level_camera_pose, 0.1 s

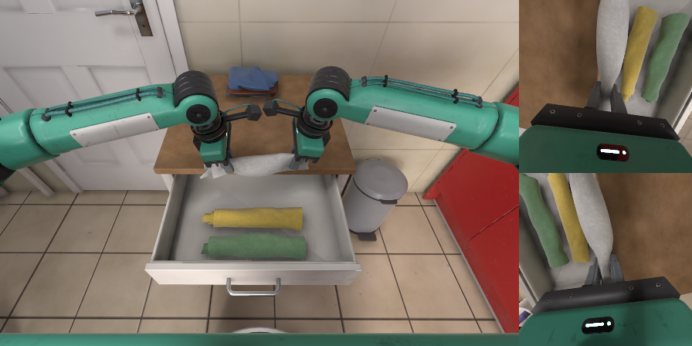R 84 456 419, -18 98 13, 1 -13 99, 17. L -73 458 410, 18 97 15, 0 15 -99, 19. Base. Head 0 50. Camera 1307, 0 77 64, 100 0 0
R521614355482598513501487599017 L482614352518597515500515401019 B500500500 E500500

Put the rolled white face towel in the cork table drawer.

R520617350482597517501483598016 L481617349518597519500519402018
